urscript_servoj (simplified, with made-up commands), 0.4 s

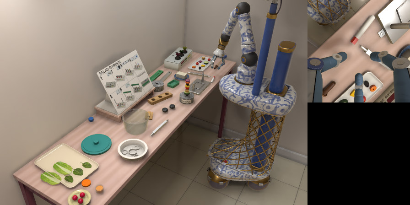R joints 32 20 -7 131 33 38 -88, 358 -141 950, 13 27 -95, 92 33 22, 54, tips 0 -35 147, 30 17 146, -30 18 147. Torso joints 590. Base. Camera -441 2019 2074, 45 -70 -55, -84 -54 0
servoj([0.5641, 0.3495, -0.1198, 2.2865, 0.5792, 0.6636, -1.5324])
rq_move(158)
set_thumb([0.000, -0.035, 0.147])
set_index([0.030, 0.017, 0.146])
set_middle([-0.030, 0.018, 0.147])
set_torso([0.590])
set_base([0.000, 0.000, 0.0000])

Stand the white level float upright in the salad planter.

servoj([0.5943, 0.4336, -0.1214, 2.2781, 0.5255, 0.7181, -1.5912])
set_middle([-0.031, 0.018, 0.147])
set_base([0.000, 0.000, 0.0001])
